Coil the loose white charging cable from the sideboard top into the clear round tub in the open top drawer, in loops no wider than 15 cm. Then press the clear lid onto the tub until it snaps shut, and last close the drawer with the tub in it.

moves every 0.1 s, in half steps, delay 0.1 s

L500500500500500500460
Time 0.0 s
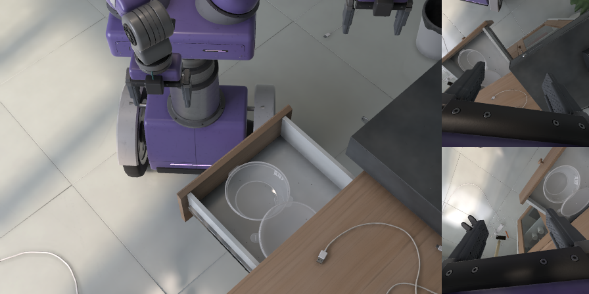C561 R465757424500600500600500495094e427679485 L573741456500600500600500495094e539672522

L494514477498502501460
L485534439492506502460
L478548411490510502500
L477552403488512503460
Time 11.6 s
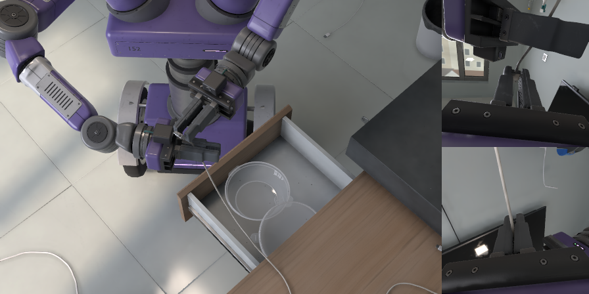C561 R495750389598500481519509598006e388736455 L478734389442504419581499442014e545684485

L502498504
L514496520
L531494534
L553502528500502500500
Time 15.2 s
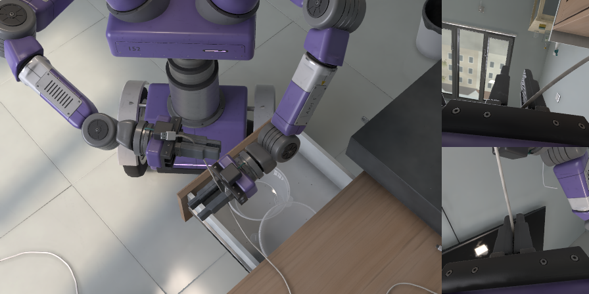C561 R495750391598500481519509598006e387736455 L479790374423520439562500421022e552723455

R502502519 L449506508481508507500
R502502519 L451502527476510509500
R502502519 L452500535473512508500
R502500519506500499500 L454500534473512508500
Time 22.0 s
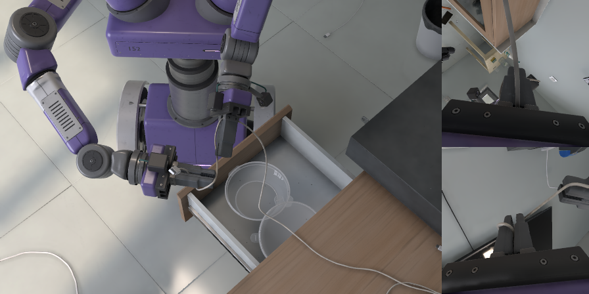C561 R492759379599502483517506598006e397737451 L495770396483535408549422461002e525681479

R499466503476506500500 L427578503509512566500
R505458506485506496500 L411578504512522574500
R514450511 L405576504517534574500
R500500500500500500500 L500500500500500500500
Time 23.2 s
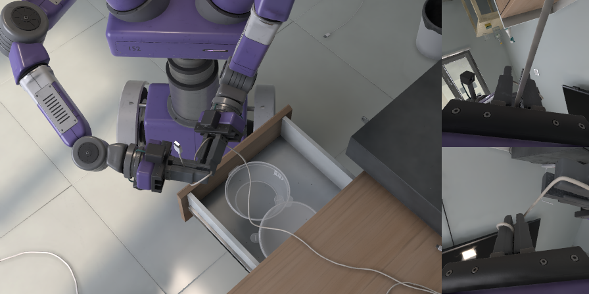C561 R490761382598507483515523596006e393734453 L486777392468519407578450463015e527696461

hold
hold
hold
R498496501500500500500 L497506499502502499507
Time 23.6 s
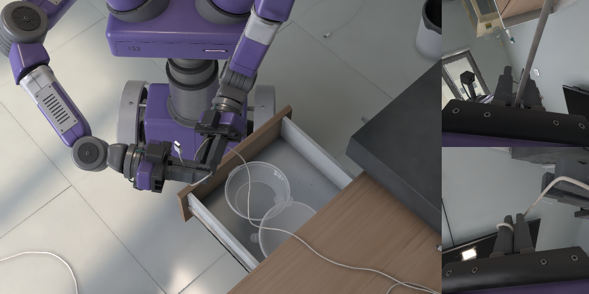C561 R489761382598507483515523596006e393734453 L486777392468519407578450463015e527696461

R484486508496500511500 L496522486506506508500
R468476512490500522500 L496542473511512519500
R460468514486498526500 L496554467513516523500
R463462515485498525500 L495560469515518524500
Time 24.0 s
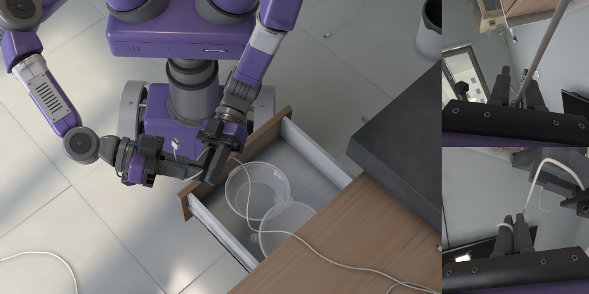C561 R484759384597518483511530595006e392728455 L485781387462518409581460458020e530700459

R469456514485498520500 L489560472520520524500
R477442513485498516500 L486564475523520522500
R491424513487496506500 L482568480531522519500
R489454514494498507500 L470530472523524522500
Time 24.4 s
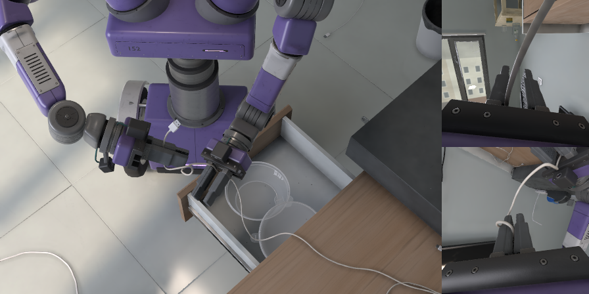C561 R478751387593531482504541591006e390714461 L483792381447519418581482444022e536711453

R492458512494498507500 L465520477526524523500
R494456511494498507500 L468518478525522526494
R502454510496498502500 L476516480526518528500
R510454507498498492500 L478514486525514526500
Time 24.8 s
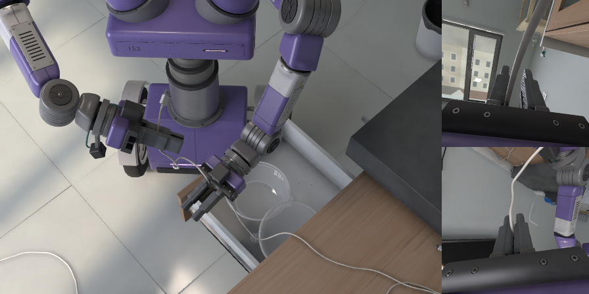C561 R477740390592534482501545589006e391706466 L475797376428520433570512429022e539722449

R520450504502498479500 L484508494525508521500
R527448501503500468500 L489504501524502520500
R530448499503500463500 L495502503524498520500
R530448499503500463500 L496502502524496518500
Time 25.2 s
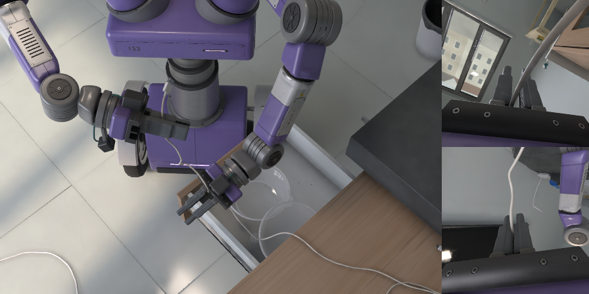C561 R482731390597519483508543590006e390707466 L473798375424520439564532431016e540725449

R530446499503502463500 L495502503524496518500
R531446501503502463500 L495502503524498518500
R531448501503500463500 L495502503524498518500
R529448500503500463500e502542479 L494502501524498518500
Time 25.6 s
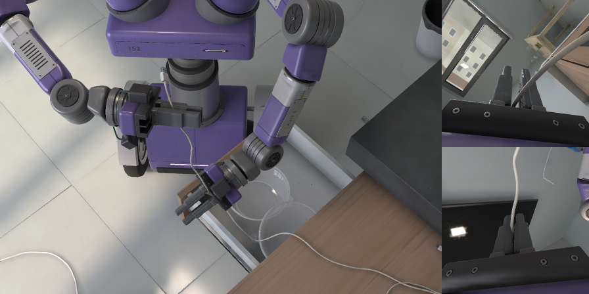C561 R488719390598493482519538591006e388716462 L472798375422520440560552439016e541726449

R526448499503500463500 L493502503524498520500
R526450499504500465500 L495502503522496519500
R515470500502502477500 L498502501514498511500
R504490500
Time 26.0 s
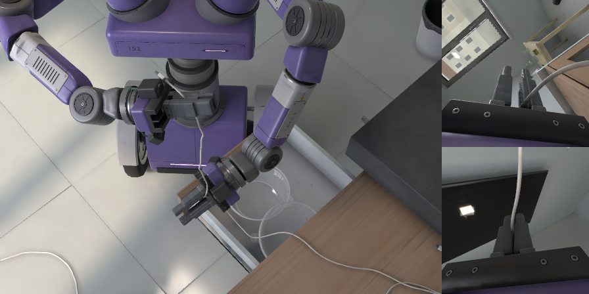C561 R494709390593469482527529592006e389725457 L470799376421519442553569451016e541728448

hold
hold
R502500499
hold
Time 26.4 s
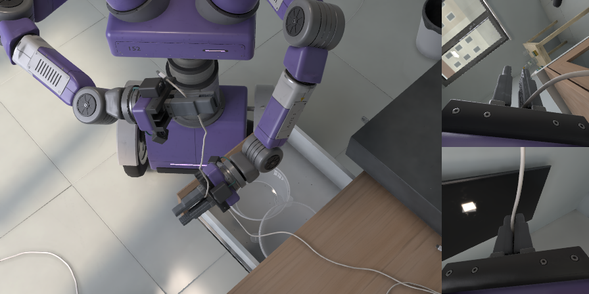C561 R494709390593468481529528592006e389727457 L470799376421520442553570451016e542728448

hold
hold
R499500503539484489500
R499502503578470477500
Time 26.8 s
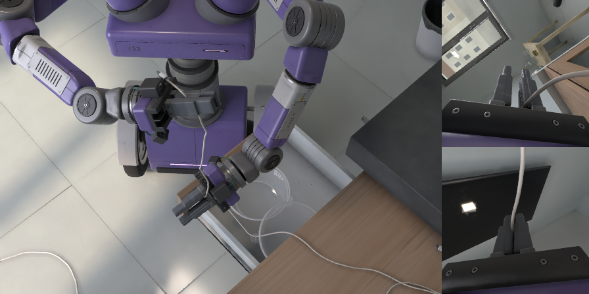C561 R494708390593468481528526593006e389727457 L470799376421520442553570451016e542728448

R499502503593462472500
R499504503594462470500
R501504502594462474500
R502506504596460478500
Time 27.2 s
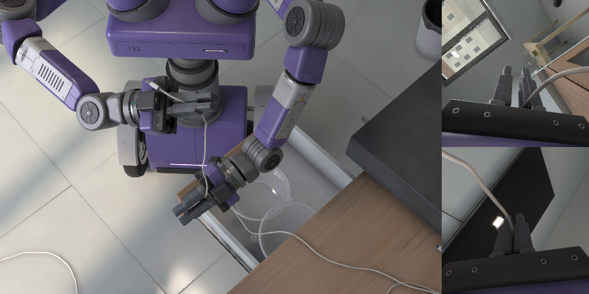C561 R494709391591462482500457590006e390726456 L470799376421520442553570451016e542728448

R502506504596458480500
R499510503596458480500
R499510503595460480500
R501508502595460480500
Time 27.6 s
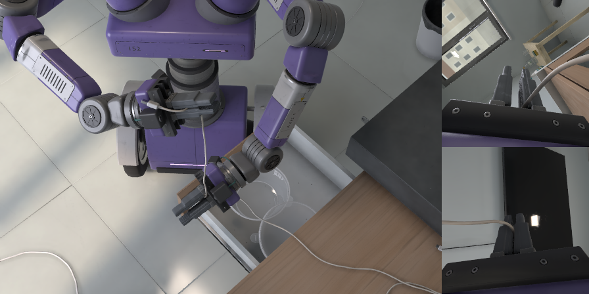C561 R494711392591461483467410528006e391723457 L470799376421520442553570451016e542728448

R501508502596458480500
R501512502596458480500
R499512503597460481500
R500510504595458482500
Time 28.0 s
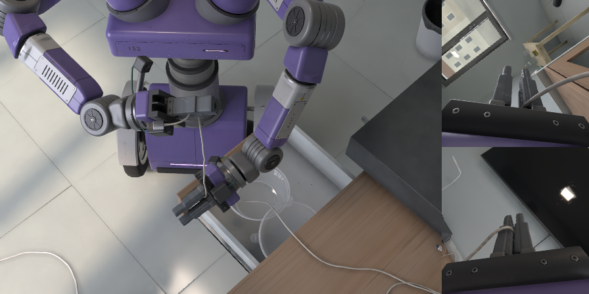C561 R494713392590461483457418462006e392721457 L470799376421520442553570451016e541728448

R502510504595458480500
R501512502596460480500
R501514502597460481500
R499512503597458481500
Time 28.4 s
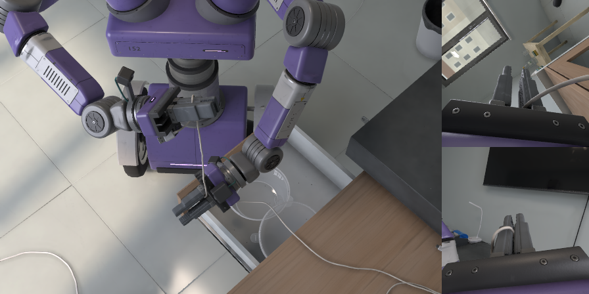C561 R494716393590461483470470409006e393719457 L470799376421520442553570451016e541728448

R501514502597458481500
R501514502597460481500
R501516502596462484500
R500514504598462488500
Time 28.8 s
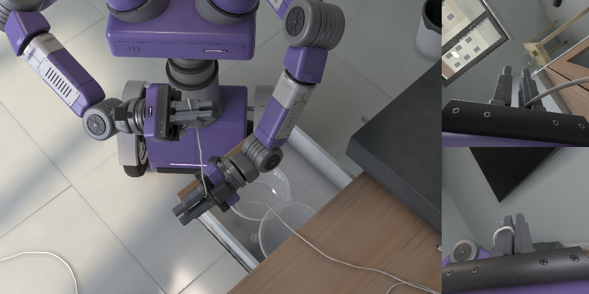C561 R494719393591462482499541409006e394718457 L470799376421520442553570451016e541728448

R502516504601462489500
R501518502601462489500
R501518502600464487500
R501518502600466487500
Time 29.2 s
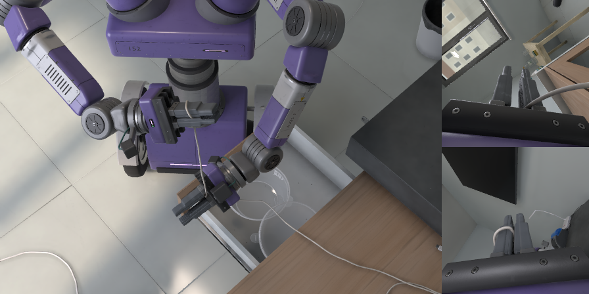C561 R494723394593468482526592471006e395715458 L470799376421520442553570451016e542728448

R502518504602468488500
R501518502596472489500
R501510502561482494500
R500504500
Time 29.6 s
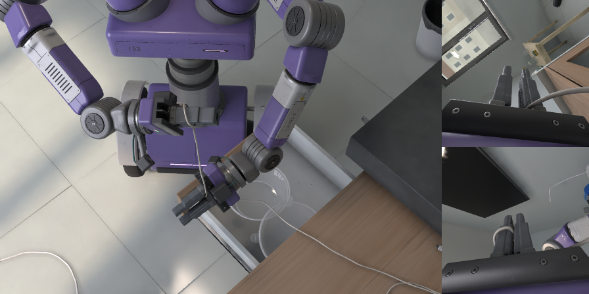C561 R494726394594472482533589533006e396713459 L470799376421520442553569451016e542728448

hold
hold
R500500500502500499500
hold
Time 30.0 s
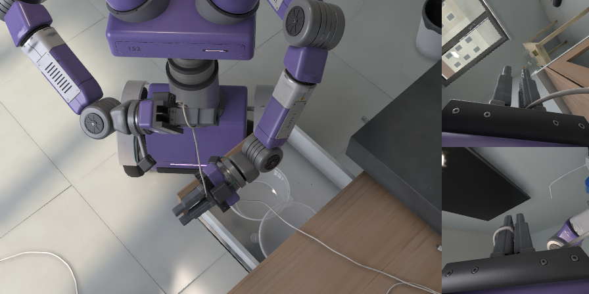C561 R494726394595473482532587536006e396713459 L470799376421520442553570451016e542728448

R501502502 L497496499489502496514
R502506504501500502500 L492490497468506488500
R501512506500500504500 L486484498451512481500
R501514506500498504500 L485482496445512477500
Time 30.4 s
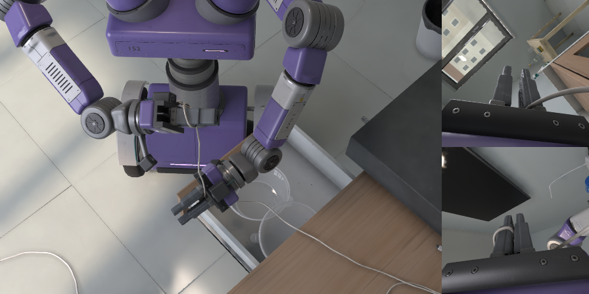C561 R495727395595473482532587537006e396713459 L469797375420516442555558440018e541728448

R501514506 L483482497443512478500
R503514505501498502500 L484482499444512480500
R503520505502498504500 L486482498449512480492
R503528512501498506500 L488484497453512480500
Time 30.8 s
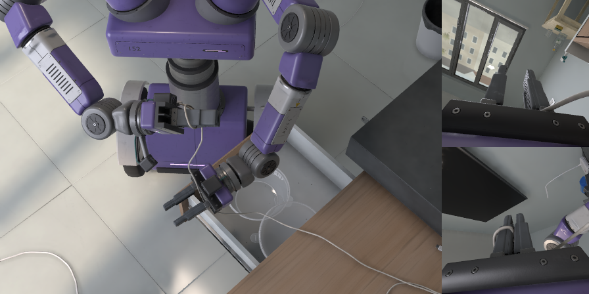C561 R495730396595475483529588538006e396713459 L466793375417506445555519419030e539730447

R504538518502496508500 L489486496458510482500
R505546520502496508500 L492486497465508486500
R506550522501494511500 L492486497468508488500
R506554523501494511500 L492486497468508488500
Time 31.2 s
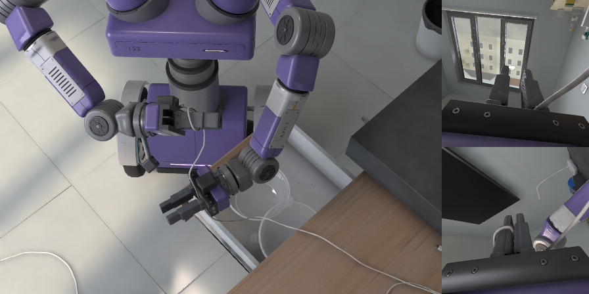C561 R496739400597481486523589539006e396714458 L464790374414502450550488414022e537731446

R505544520502496510500 L494490496473506490500
R503522512
L500498500497500499500
R500500500
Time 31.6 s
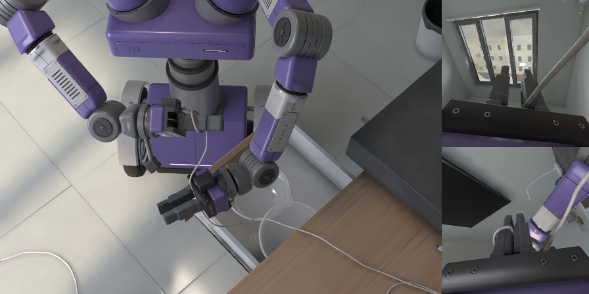C561 R496746403598486488517590541006e396715458 L463789374412500453545472415022e536732445

hold
L500500500500500500485
R499500498498498501500
R499502498494498501500 L503498497
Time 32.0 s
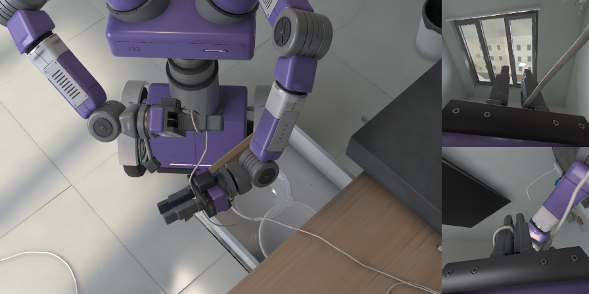C561 R496746403598487488517590541006e396715458 L463789374412500453546472415022e536732445

R502508514469498504500 L517476479485506492500
R506514532439496506500 L534450460466514483500
R506518537425494508500 L545428455455518479500
R505524531421494510500 L549422464453518480500
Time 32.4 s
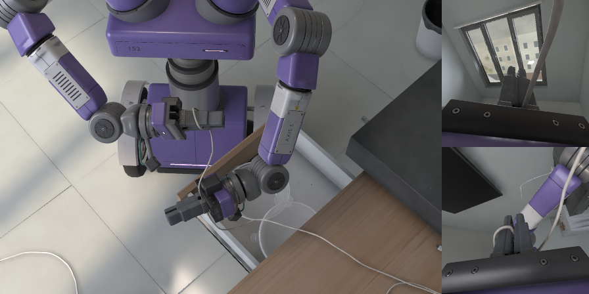C561 R497748407599487494514598512006e396717457 L468782368409500459537456419004e535731445

R504526522420492513500 L548416475453514480500
R502528514420492513500 L543416484454512482500
R502528508421492515500 L533418489457504483500
R500530504422494516500 L522424494460496481500
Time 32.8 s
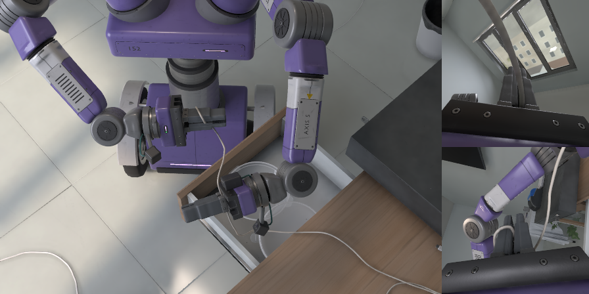C561 R498754411600495505507590456006e396718457 L478764363405501468521426436004e536726447

R499530498422494516500 L513426500464492479500
R497530493422496516500 L511428504468488478500
R497528484422496516500 L511434506472482478500
R494526477423498518500e495500503 L518440509478476477500
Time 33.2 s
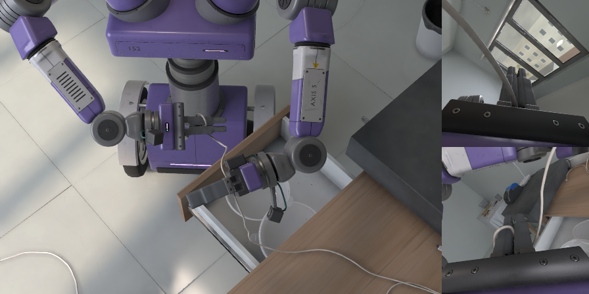C561 R497760410599511507501551414006e397718456 L481748363409507460511410458004e537713453

R494524472423498518500 L520448515485468476500
R493524466422500516500 L523454516491462476500
R493518461421500515500 L527464520497460475500
R491516456422500516500 L531472525500458476500
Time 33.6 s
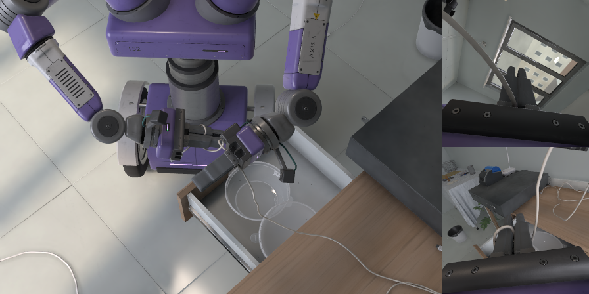C561 R496765404597524498499495400006e396718457 L485738366423517438503405469004e538695467

R490510454422500516500 L533482533502460479500
R490508454423500518500 L533490538505462482500
R489504452423502518500 L533502542508462488500
R491500451423502518500 L534512544509462491500
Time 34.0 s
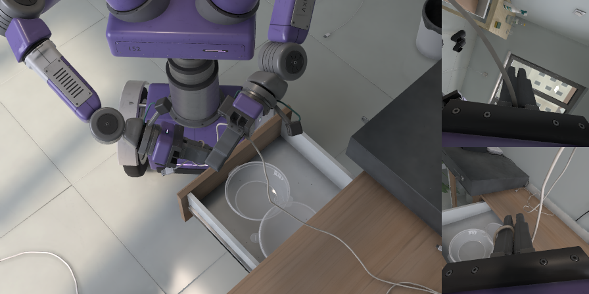C561 R494767394594530482503441419006e394721457 L492734374448528420499405467004e538682483

R489494452423502518500 L532522545510464493500
R490490454424502517500 L531530543508466494500
R491486456424502517500 L530540541508470498500
R492482460423502518500 L527548540510472502500
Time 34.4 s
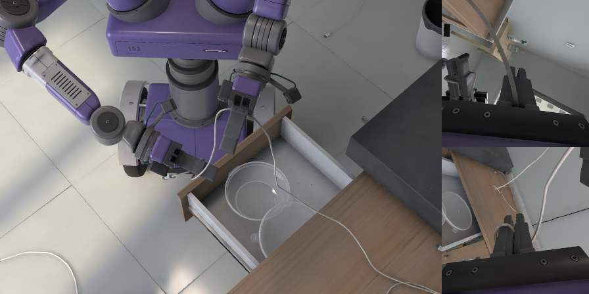C561 R492766384590526464512408463006e390728456 L499740384471536411504408461004e534675494

R492478464423502518500 L524556537510476507500
R492474468422502516500 L518562534508480512500
R495472474421500515500 L509568529507482521500
R497470479421500515500 L497574526506484528500e481512458
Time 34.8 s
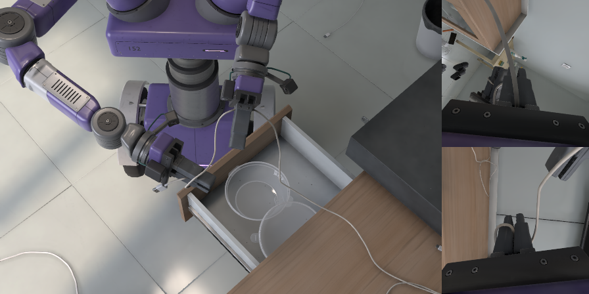C561 R491761377587513452524405519006e386742455 L503752392483540410517411457004e531674495

R498468486422498516500 L482578524507488539500e478520442
R498466492423496516500 L467582520507490549500e482530429
R502468504436494510500 L454578510506492557500
R503472512456490500500 L439572502504498562518
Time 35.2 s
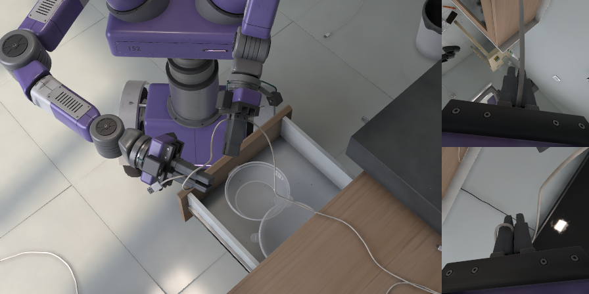C561 R490754374587494452532433567006e386759456 L498769396479539410546423456004e527679483

R505474520472484497500 L422562494503506569500
R509478529482480495500 L411554488504512575500
R512482534489480496500 L411546484507520576500
R511484539497480497500 L417536479508528574500
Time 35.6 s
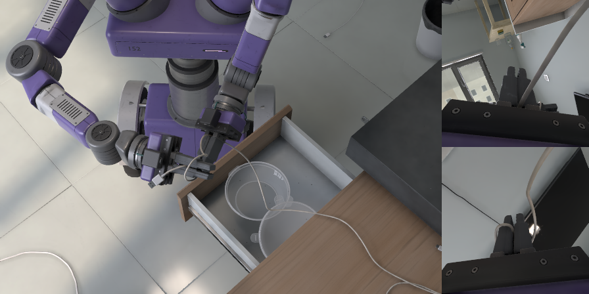C561 R492749379592483464522447582006e389768456 L481781395458525413576457451012e526694463

R510486541504480498500 L432526472507536563500
R509490544512480497500 L448520469506540550500
R509494544522480496500 L460516466501540530500
R509496544532480494500 L470512463495538513500
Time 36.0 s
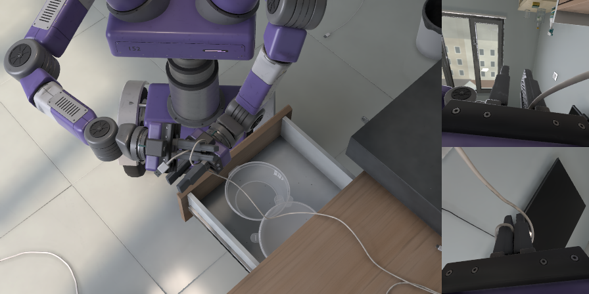C561 R493746388596483477509442581006e388768456 L468787388431504428572493431022e532714450

R509500542546482494500 L476506463488532499500
R508502540557482494500 L481504463486526489500
R505500529573482491500e489474501 L487500471489518490500
R503500516588482486500e495474498 L494500483491510495500
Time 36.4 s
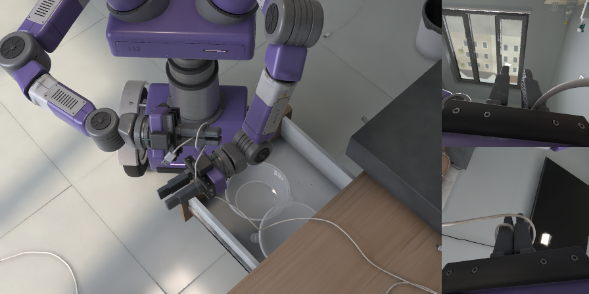C561 R495746397598485484496417555006e384763457 L463788381417500445555486417022e531723446

R502500510598482483500 L500498491494504496500
R503502507601484484500 L501496493497502497500
R501502506600484487500 L499494494497504497500
R500500504599484485500 L499498494497504497500
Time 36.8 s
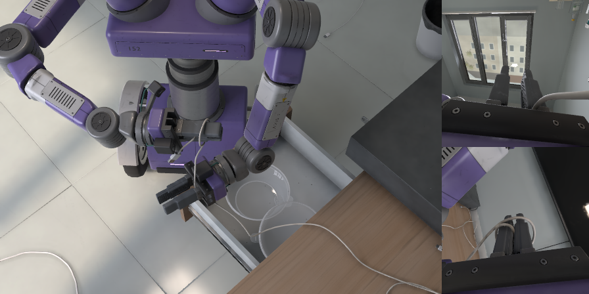C561 R496746399598486486484402486006e383756457 L463788379415500448551481416022e530724446

R502500504599484485500 L499498494497502497500
R502502504600484487500 L499498494497502497500
R500500504600486487500 L502496495497502499500
R500500504600486487500 L502498495497502499500
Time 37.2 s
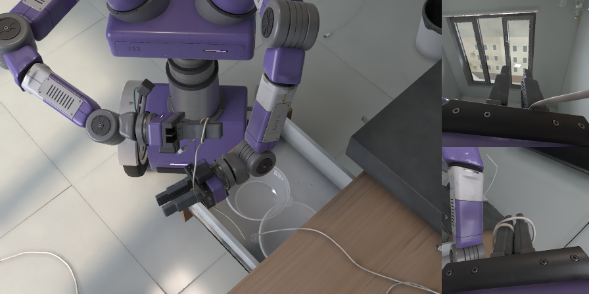C561 R496747399598486487482440423006e383747457 L462787377413501450549478415022e529725445

R503502505600484487500 L502498495497502499500
R502502504600484487500e508470498 L500496496497502499500
R501500502600486487500 L501496497497502499500
R499500503600486487500 L501496497497502499500
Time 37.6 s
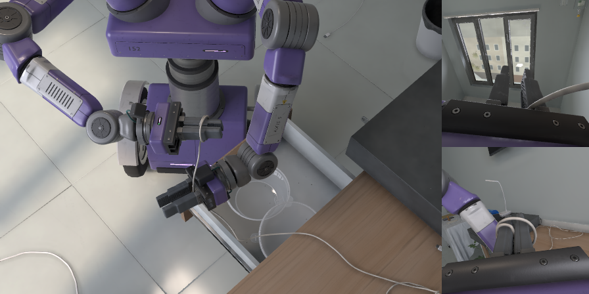C561 R496747400598486488489509401006e384739457 L463786376413500451547476415022e529725445

R500500504600486487500 L502500495497500499500
R503500505600486487500 L502502495497500499500
R502500504600486487500 L500504496
R503498505600486487500 L499506494497502499500
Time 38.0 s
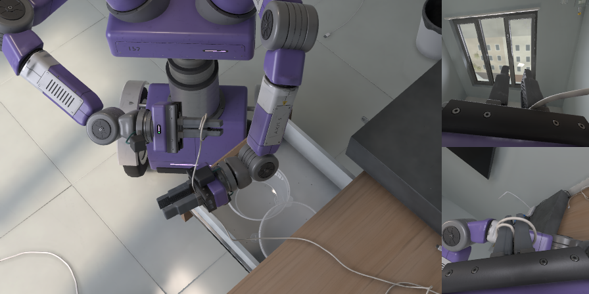C561 R496747401598486488502574433006e386732457 L463786375412500452547474415022e529725445

R500498504600486487500 L501508493
R500498504600486487500 L501506493
R502498504601486489500e512478501 L500506496
R502498504598486488500 L500508496
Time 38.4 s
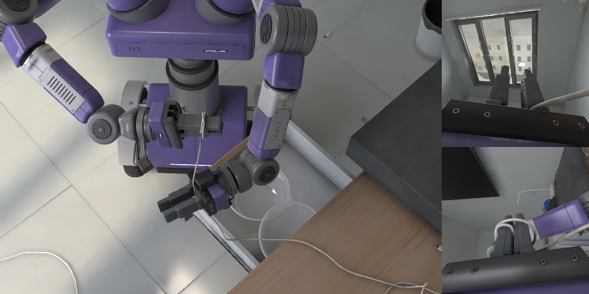C561 R496746402598486488514599500006e389725457 L463788374412500453546473415022e529727444

R501500502568490490500 L500506496
R501500502529496495500
hold
hold
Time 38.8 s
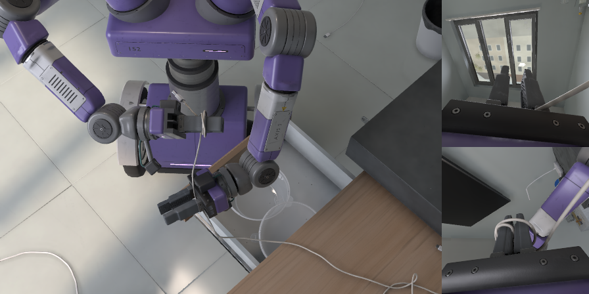C561 R496746402598486488517590540006e391723457 L463789373412500453546473415022e528729444

hold
R499494503498494492500
R498490505497490484516
R498490505497490479500
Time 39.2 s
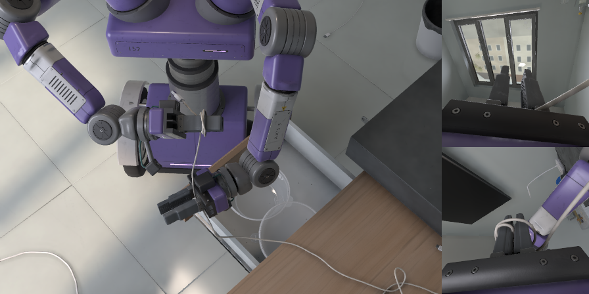C561 R496745403598482491520590540006e391724457 L463789373412500453546473415022e528729444

R498490505496490482531
R500494504497494488500
hold
hold
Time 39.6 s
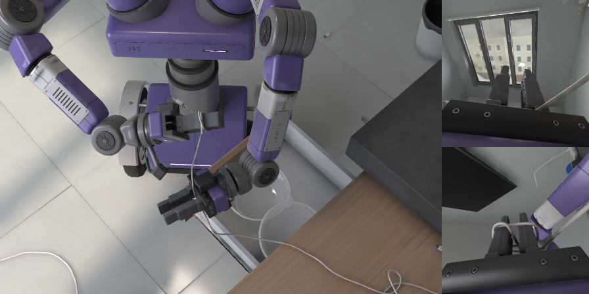C561 R496744404596472497527588539016e392729455 L463789373412500453546473415022e528729444

hold
hold
hold
hold
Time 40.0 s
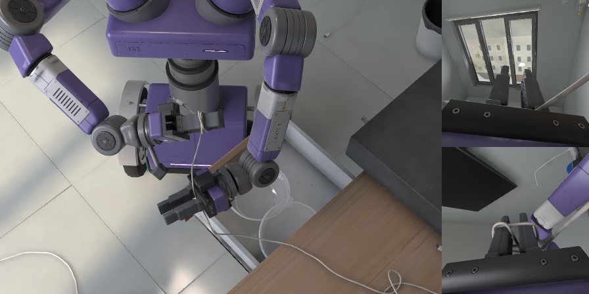C561 R496744404596472497527588539016e392730454 L463789373412500453546473415022e528729444

hold
hold
hold
hold
